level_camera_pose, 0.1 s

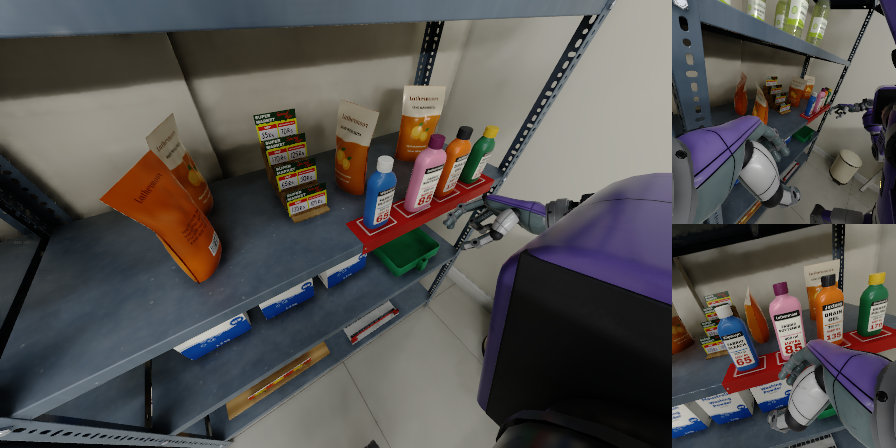R 252 334 316, -71 71 -7, -11 0 99, 46, tips 15 16 124, 23 77 126, 7 77 125, -10 40 66. L -319 175 -97, 70 71 -5, -7 0 -100, 46, tips 15 -16 124, 23 -78 126, 6 -77 125, -10 -40 66. Base. Head -31 44. Camera 389, 0 70 72, 100 0 0
R563584329429571493489500599046t500500500i500500500m500500500r500500500 L420544226570571495493500400046t500500500i500500500m500500500r500500500 B500500500 E500500

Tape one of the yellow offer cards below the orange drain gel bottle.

R563584329429571493489500599049t500495501i499507501m499493497 Li500499500
